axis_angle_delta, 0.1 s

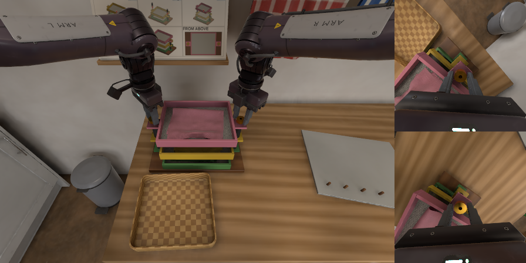R 573 -150 189, 0 0 -100, -76 -65 0, 33. L 574 153 190, 0 0 -100, 76 65 0, 33. Base. Head 0 47. Camera 137 0 594, 68 0 -73, 0 -100 0

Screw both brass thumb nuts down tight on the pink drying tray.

right position: 0.0 0.0 0.0; gripper: 1.7
left position: 0.0 0.0 0.0; gripper: 1.7
base: 0.0 0.0 0.0
